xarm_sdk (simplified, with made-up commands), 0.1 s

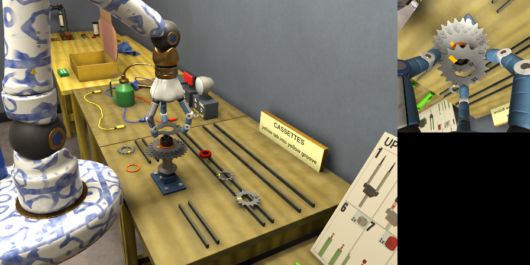R 383 57 186, 0 0 -100, 94 33 0, 74, tips 0 -46 147, 39 22 146, -39 23 147. Base. Camera 75 -716 603, 41 78 -46, 89 -46 2
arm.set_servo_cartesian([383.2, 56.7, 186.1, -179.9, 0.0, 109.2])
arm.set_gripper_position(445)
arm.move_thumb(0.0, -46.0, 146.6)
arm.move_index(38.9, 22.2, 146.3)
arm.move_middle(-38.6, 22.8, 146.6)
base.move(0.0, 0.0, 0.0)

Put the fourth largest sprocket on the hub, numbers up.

arm.set_servo_cartesian([377.9, 55.0, 167.9, -180.0, 0.0, 108.7])
arm.set_gripper_position(358)
arm.move_thumb(0.0, -41.4, 145.8)
arm.move_index(33.4, 19.3, 145.4)
arm.move_middle(-32.9, 20.4, 145.6)
base.move(-0.1, 0.1, 0.0)
